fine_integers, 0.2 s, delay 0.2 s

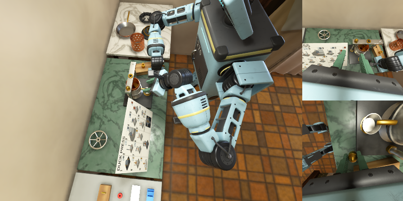R 348 -27 878, 0 0 -100, 100 3 0, 27. L 422 202 1197, 60 -28 -75, -42 -91 0, 42. Base. Camera 427 522 1801, -3 -37 -93, -100 8 0
34788,-2705,87760,-21904,-22491,35,2669,42235,20219,119728,27359,-6053,10411,4191,0,0,0

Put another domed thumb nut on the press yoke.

39421,-2603,96288,-13754,-28221,19,2184,42217,20229,119779,27356,-6052,10426,4191,1,11,1
